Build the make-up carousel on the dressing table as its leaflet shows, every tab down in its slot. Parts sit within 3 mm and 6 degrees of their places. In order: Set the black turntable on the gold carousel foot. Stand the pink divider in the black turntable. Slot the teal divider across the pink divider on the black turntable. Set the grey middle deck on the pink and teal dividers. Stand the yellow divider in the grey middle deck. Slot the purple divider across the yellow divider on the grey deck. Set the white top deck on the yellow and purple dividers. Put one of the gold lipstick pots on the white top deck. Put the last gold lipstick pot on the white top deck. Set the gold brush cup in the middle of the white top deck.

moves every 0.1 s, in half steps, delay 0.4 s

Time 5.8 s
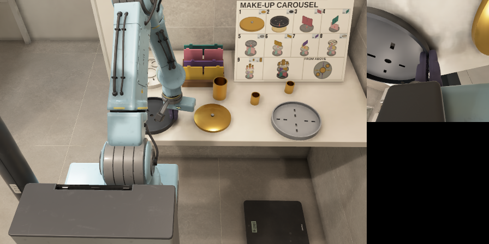C548 R485747476500600500597500478003e468617460

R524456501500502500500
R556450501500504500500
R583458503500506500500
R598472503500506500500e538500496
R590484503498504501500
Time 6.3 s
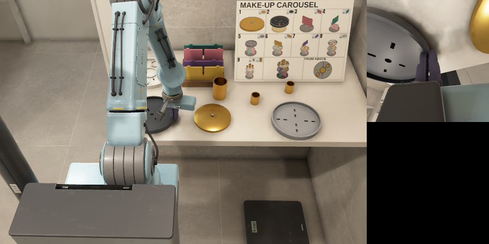C548 R486744476500600500597500478002e466615459

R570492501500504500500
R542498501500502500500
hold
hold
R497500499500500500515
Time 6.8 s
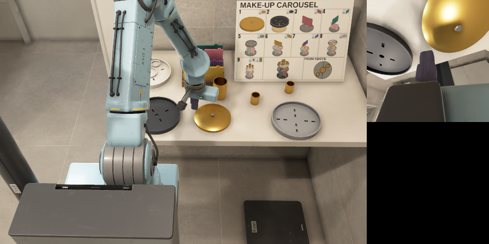C548 R508735476500600500596500473000e473613455

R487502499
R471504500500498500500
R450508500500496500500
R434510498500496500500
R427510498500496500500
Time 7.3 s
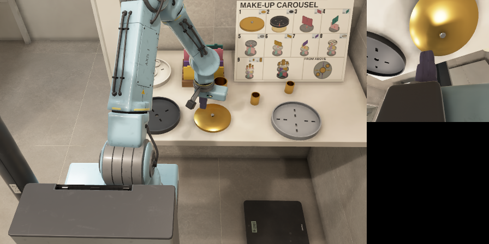C548 R512734476500600500596500473000e475613456

R430510499502496499500
R444508499502496499500
R461506499
R483502499
R494502499
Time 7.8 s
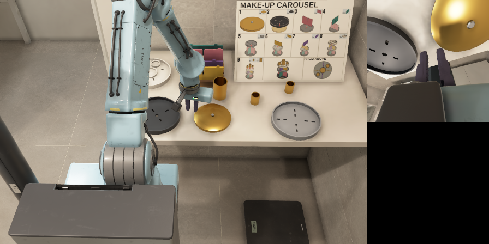C548 R498737476500600500597500475015e468612455

R500500500
hold
R500502500
R500514500
R502526499
